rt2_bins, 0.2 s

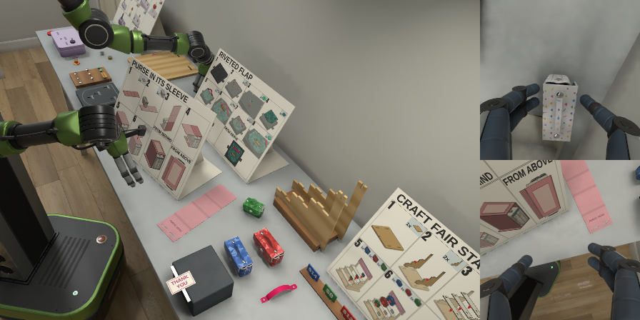R 464 -81 1009, 23 12 -96, 52 -86 2, 85, tips 0 -51 146, 12 50 147, -12 50 147. L 562 525 903, -2 1 -100, 61 79 0, 61, tips 0 40 146, 12 -39 147, -12 -39 147. Base. Camera 787 -741 1725, -3 73 -69, 99 13 9

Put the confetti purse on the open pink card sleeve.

0 128 128 128 128 128 128 83 128 128 128 128 128 128 128 128 128 128 128 128 128 128 128 130 128 128 128 128 128 128 128 128 128 128 128 128
